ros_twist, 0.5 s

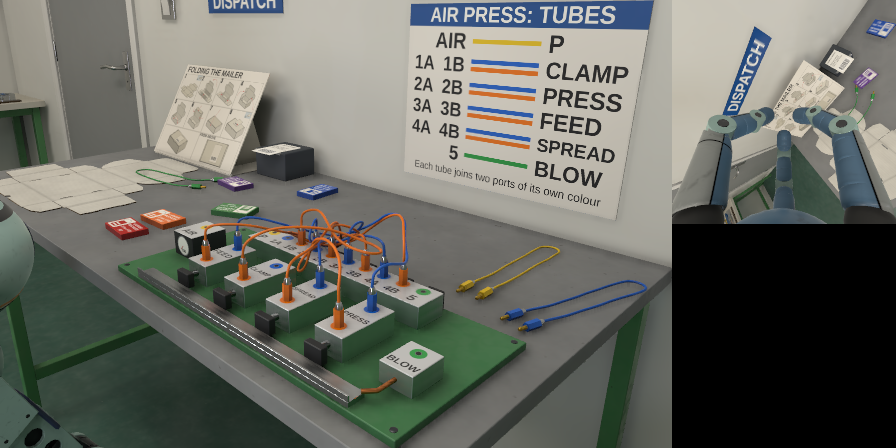R 605 150 591, 70 -16 -69, -68 14 -72, 25, tips 0 -21 147, 18 10 146, -17 10 146. Base. Camera -435 -1025 406, 79 51 -34, 54 -84 0

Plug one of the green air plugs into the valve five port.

twist: {linear: {x: -0.072, y: -0.115, z: -0.122}, angular: {x: 0.03, y: 0.06, z: -0.36}}
gripper: {position: 0.027}
thumb: {thumb_x: 0.000, thumb_y: 0.000, thumb_z: 0.000}
index: {index_x: 0.000, index_y: 0.000, index_z: 0.000}
middle: {middle_x: 0.000, middle_y: 0.000, middle_z: 0.000}
cmd_vel: {linear: {x: 0.000, y: 0.000}, angular: {z: 0.000}}
